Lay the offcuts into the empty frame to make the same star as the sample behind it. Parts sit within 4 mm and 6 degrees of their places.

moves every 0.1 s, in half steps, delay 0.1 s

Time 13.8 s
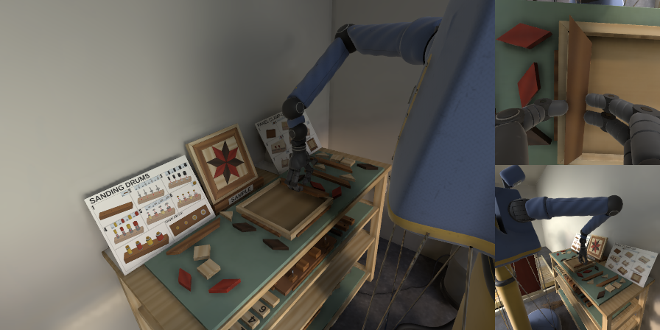C527 R542677528502600498430500429025t500474659i515522660m485522660e609534592

R500512498e510530499
R502514498
R494508505
R493502513
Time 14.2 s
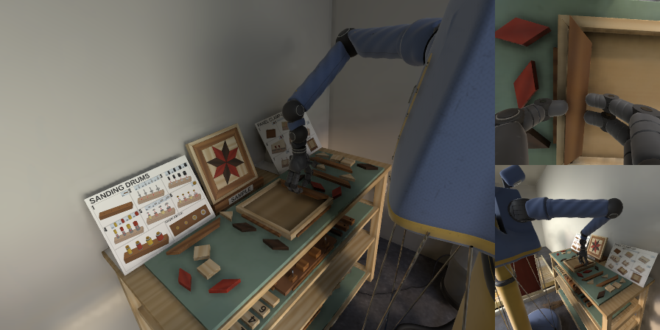C527 R542680528502600499430500429025t500474659i515522660m485522660e610538592

R495502511502500502500
R500504502504500504500
R500506498504500504500
R500506498504500504500
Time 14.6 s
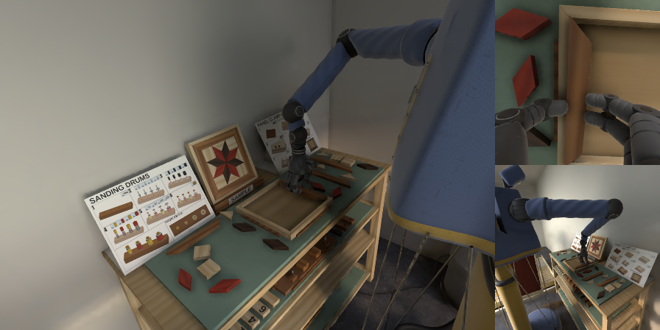C527 R541681530500600500430500429025t500474659i515522660m485522660e610539592

R502504498
R504500498t500506497i500495498m500495498
Rt500502499i500498499m500498499
Rt500499500i500501500m500501500
Rt500497500i500502500m500502500
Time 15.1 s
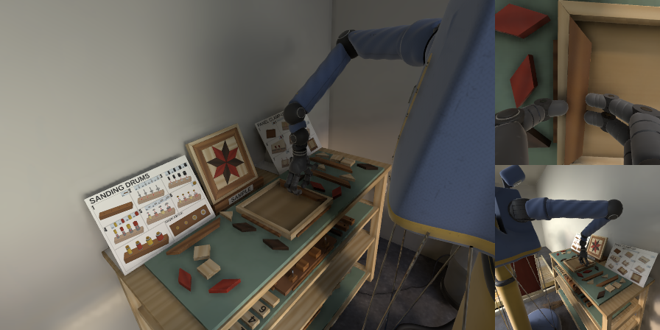C527 R541682530499600502430500428026t500474659i515522661m485522660e610540592

Rt500496500i500504500m500504500
Rt500498500i500505500m500504500
Ri500503500
Rt500501500
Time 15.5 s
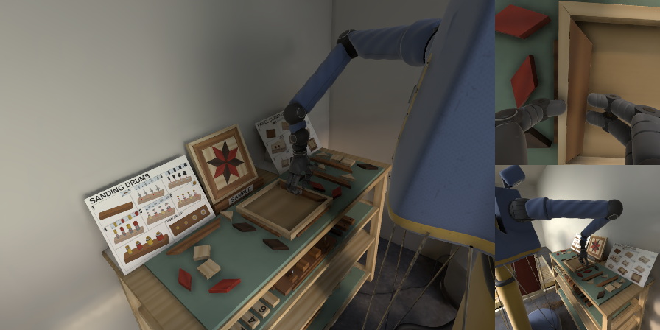C527 R542682530499600502430500429032t500471659i515525661m485525661e611540592

hold
hold
R504486502
R513476507t500497500i500504499m500504499
R530466519500502500500
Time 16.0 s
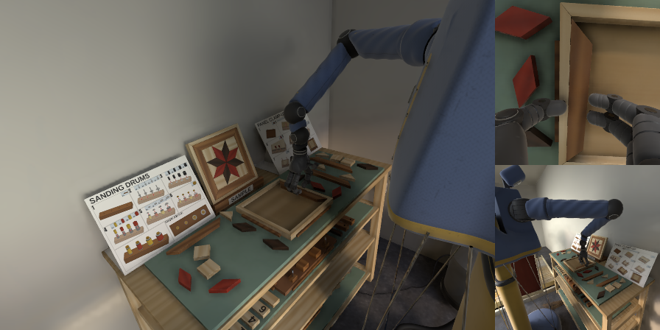C527 R542680531499600502430500429033t500472659i515527661m485527661e611539592

R549462536m500503500e582476515
R569470554498502498500i500501500e608474516
R582482565498502498500
R589494570
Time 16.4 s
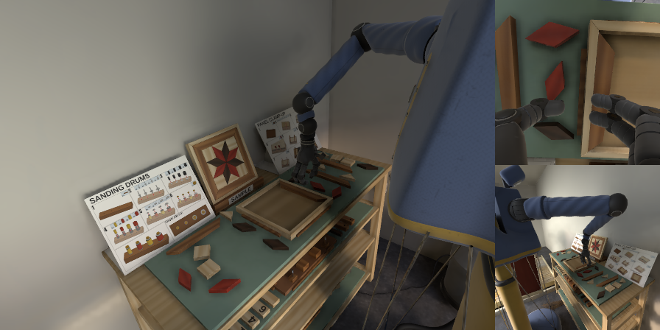C527 R554674540499600501429500430039t500469659i515530660m485530660e627534594

R589498570500502498500
R584502567500504498500e632518490
R578508559
R565512548502502500500
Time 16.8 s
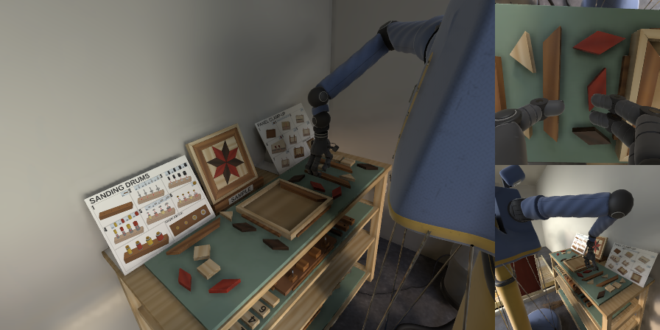C527 R572675555500600500428500431039t500468659i515530660m485530660e655536594

R547512536
R528510520
R513506507
R504502502
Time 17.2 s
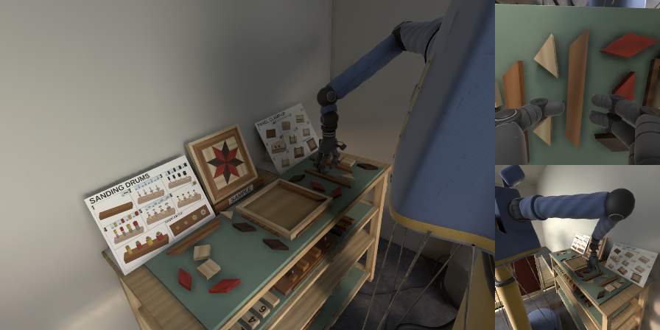C527 R580678562500600500427500431039t500468659i515530660m485530660e669537592

hold
hold
hold
R502514496
R502532496
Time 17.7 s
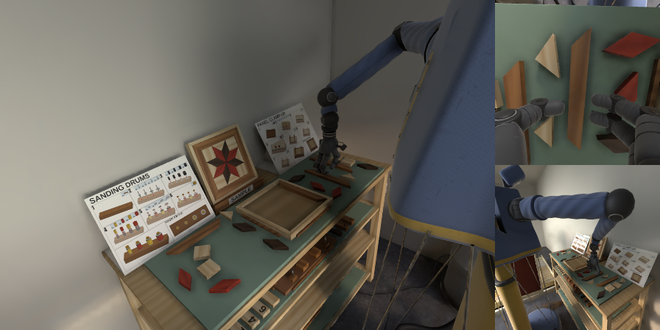C527 R581678562500600500427500431039t500468659i515530660m485530660e670537592

R502538498
R502530498t500505500i500496500m500496500
R502516498t500511500i500489500m500489500
R502506498t500502499i500499499m500498499
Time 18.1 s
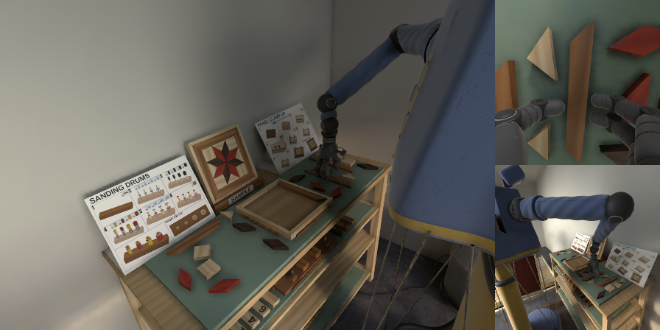C527 R581685562500600500427500431037t500470659i515529660m485529660e667540592

Rt500500499i500498500m500498500
R500498496t500498499i500499500m500498499
Rt500501499i500496499m500496499
Rt500502499i500496499m500496499
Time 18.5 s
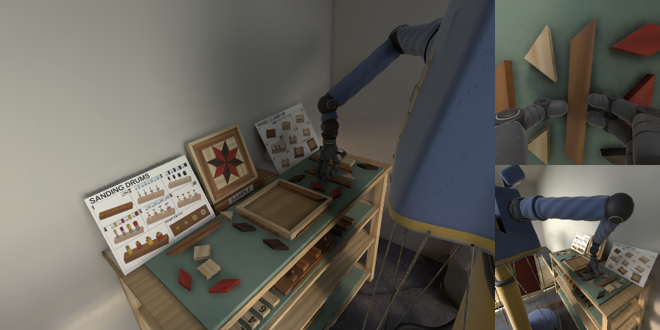C527 R581687562500600500427500431029t500473658i515525660m485525660e667541592

Rt500503499i500496499m500496499
Rt500504499m500496499
R502494498t500505499i500496499
R502490498t500506498i500495499m500495499
R500490498t500507497m500494498
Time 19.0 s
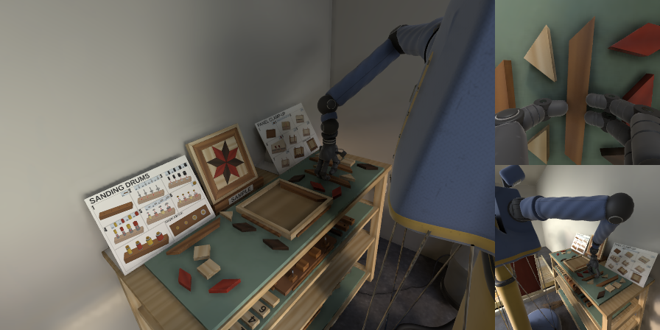C527 R581687562500600500427500431026t500474658i515522659m485522660e667540592

R500482496t500508497i500494498m500493498
R499468494i500493497
R495448484500494498500m500493497
R485432467500482498500
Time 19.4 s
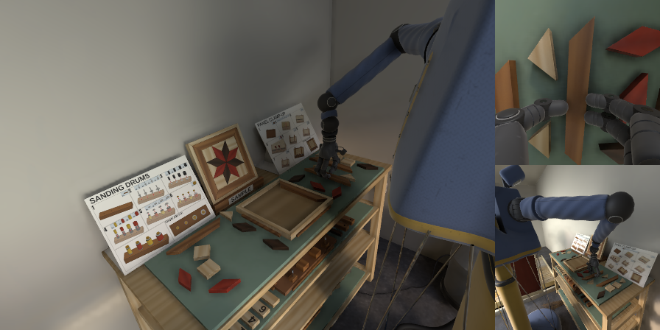C527 R581683562499600501427500431025t500474659i515522660m485522660e669539592

R469436443500466500500
R456456418500450500500
R447478400502440498500e397498517
R442490395500434498500e379500513
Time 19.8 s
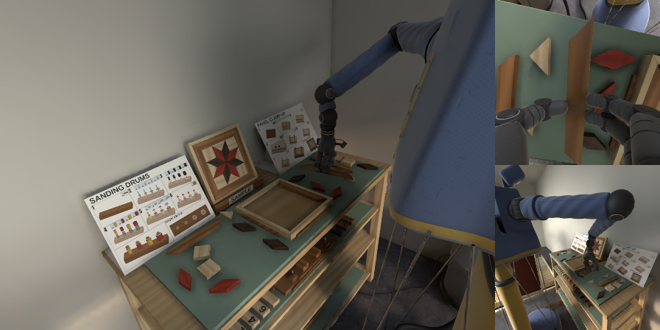C527 R575671551499600500445500417025t500474659i515521660m485521660e662537593

R442496393500434498500e370506506
R444496393500434500500e369508498
R446496391498434500500e369508492
R446496391498434500500e370514486
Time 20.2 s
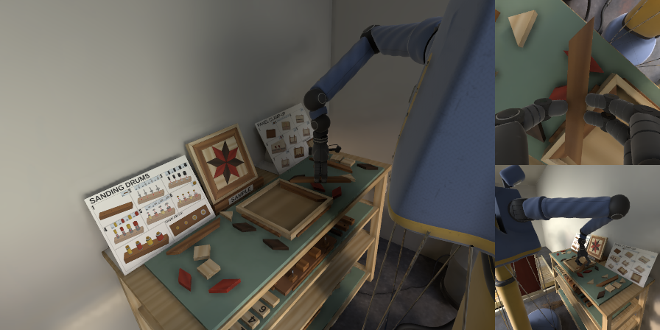C527 R563671530500600501490501401025t500474659i515521660m485521660e633538595

R444496393496434502500t500509495e380516479
R444500393496434504500e381514473
R446504398496436504500e386516466
R451508404496442504500e398518465
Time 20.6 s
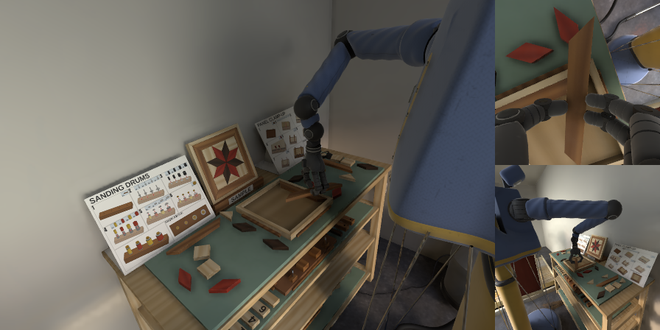C527 R551671507499600500538500407025t500474659i515521660m485521660e604540590

R458514419498452504500
R470518440498464504500
R482516461498476502500
R494512480
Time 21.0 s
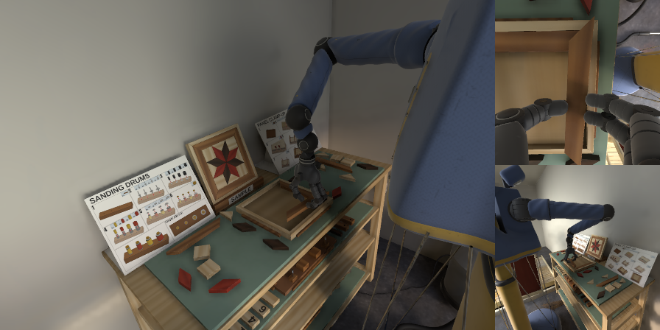C527 R542674491497600498568500427025t500474659i515521660m485521660e583545583

R497506492500496500500
hold
hold
hold
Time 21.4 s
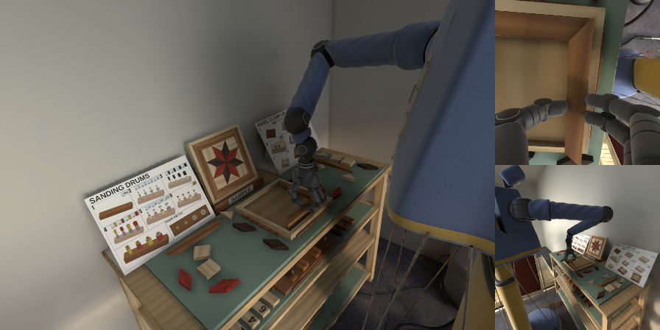C527 R541676488498600498572500431025t500474659i515521660m485521660e581547581

R503498494500502502500
R503500492500502504500
R503504494
R502508496i500494498m500494498
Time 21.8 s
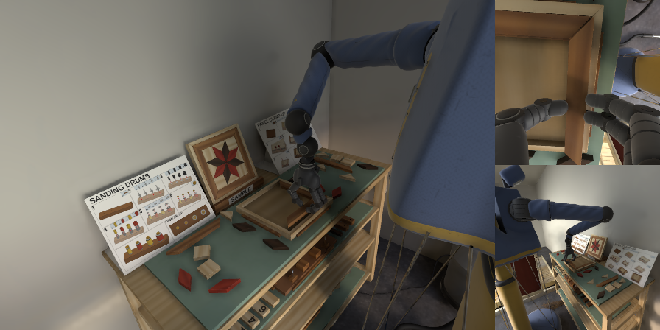C527 R541676487496600498572501430025t500474659i515521660m485521660e581547581

R502514496
R502514498
R508508503
R516502505
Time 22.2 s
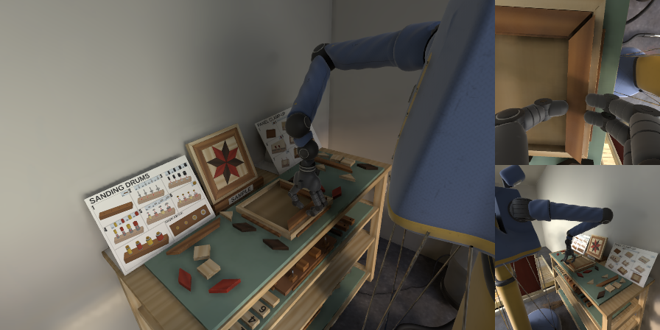C527 R541679488496600498572501430025t500474659i515522660m485522661e581550581

R516504503502500498500
R508508499504500498500
R500512498506500497500
R500514498506500495500
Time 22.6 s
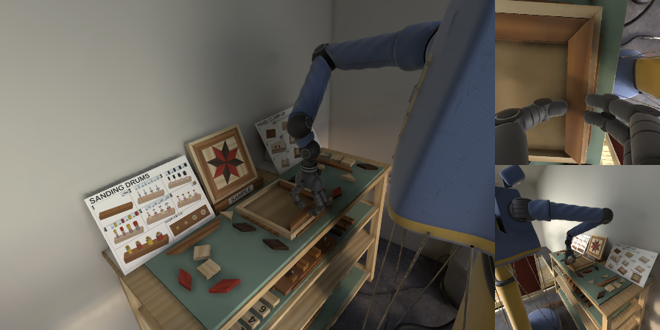C527 R543680488497600499572501430026t500473659i515521659m485521660e582550581

R502512496
Rt500508496i500496499m500496499
Rt500503499i500499500m500498500
Rt500499500i500501500m500501500
